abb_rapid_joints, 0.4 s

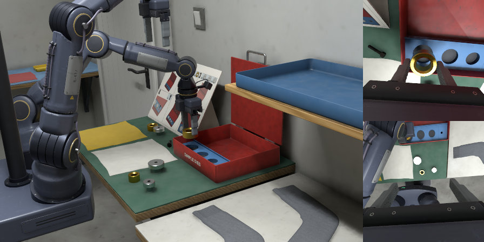R joints -47 23 -29 51 -9 115 16, 423 -141 1298, 0 0 -100, 0 -100 0, 110. L joints -31 61 -4 56 -14 73 34, 561 -58 956, 0 0 -100, 0 -100 0, 55. Torso joints 513. Base. Camera -162 -1421 1514, 43 84 -32, 88 -47 -6
T_ROB_R: MoveAbsJ [-47.1,22.7,-28.9,51.3,-9.0,115.1,16.1], vmax, fine, tool0;
T_ROB_R: g_MoveTo 110.0;
T_ROB_L: MoveAbsJ [-31.4,61.2,-4.2,56.1,-14.3,73.3,34.5], vmax, fine, tool0;
T_ROB_L: g_MoveTo 55.5;
Set_torso [513.3];
Set_base [0.0,0.0,0.0];

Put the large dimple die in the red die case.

T_ROB_L: MoveAbsJ [-31.2,61.5,-4.3,57.2,-14.3,71.9,34.6], vmax, fine, tool0;
T_ROB_L: g_MoveTo 45.5;
Set_base [-0.1,0.1,0.0];
